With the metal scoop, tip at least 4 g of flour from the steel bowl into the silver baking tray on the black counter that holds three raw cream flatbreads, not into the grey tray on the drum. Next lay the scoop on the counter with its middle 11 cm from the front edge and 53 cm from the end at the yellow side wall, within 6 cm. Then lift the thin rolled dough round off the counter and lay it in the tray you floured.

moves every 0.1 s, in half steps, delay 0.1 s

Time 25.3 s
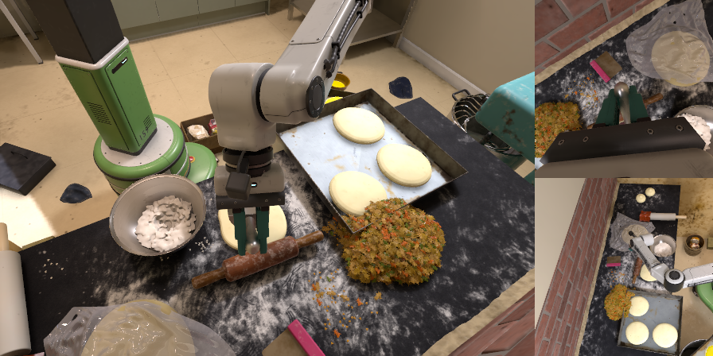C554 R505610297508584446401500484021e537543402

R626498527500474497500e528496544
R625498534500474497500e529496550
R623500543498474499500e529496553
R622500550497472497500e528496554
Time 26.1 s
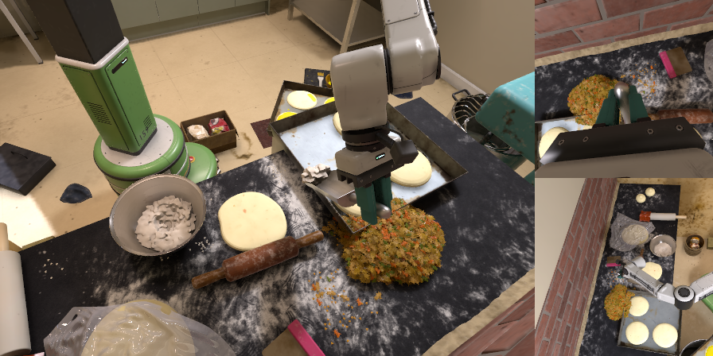C554 R554611313530582450413502450021e547542422

R604500579495476496500e519494568
R601502584495476496500e516494568
R597500586495476493500e513494568
R596500588495476493500e511498569
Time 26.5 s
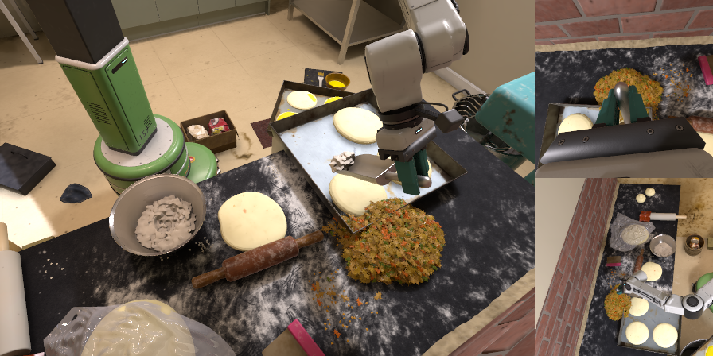C554 R576611329541579454424502435021e551541436

R595502587494476495500e507500566
R595502589494474495500e506504562
R595498589494474495500e504502555
R590500588495476493500e501504555
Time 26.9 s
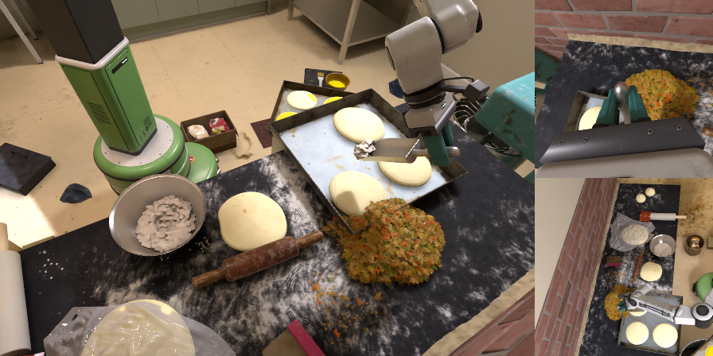C554 R597611348552575459437502423021e553541450

R579498587493478489500e498502558
R546492580487482478500e496496564
R508484569480488468500e494508576
R472476552478494461500
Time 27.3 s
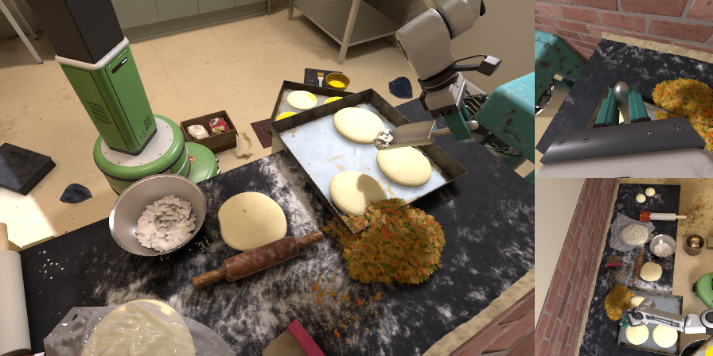C554 R613611368567564462451501413021e552543467

R451474540476498457500
R439470533475500455500
R436470533473500454500
R436472533474500453500
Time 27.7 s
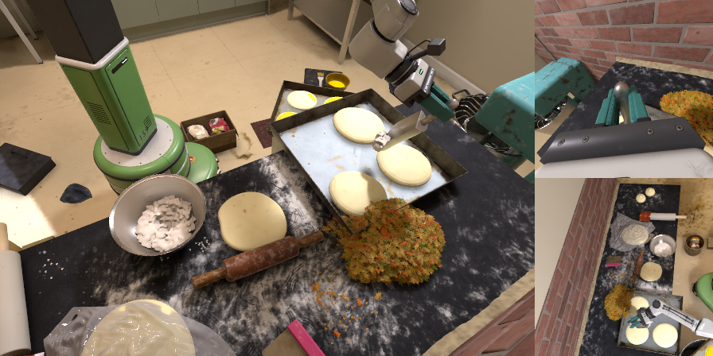C554 R603605377583533455452500412021e549555483

R433478533474500453500
R431484536476500454500
R427492538476500454500
R427496538474500453500
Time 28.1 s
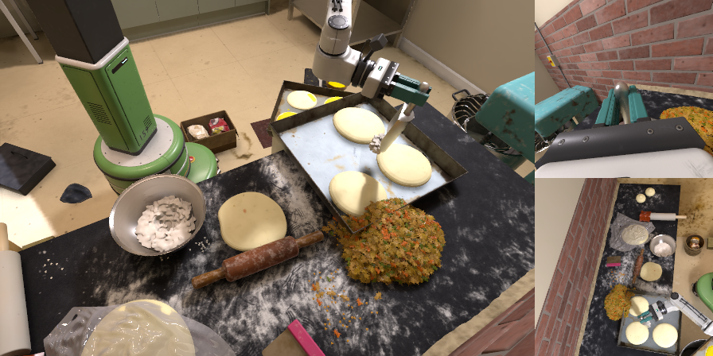C554 R589601385588495452452500412021e542575493

R425500539474500453500
R425502539475498455500e459578515
R428504536478498458500e466564506
R440504528483500465500
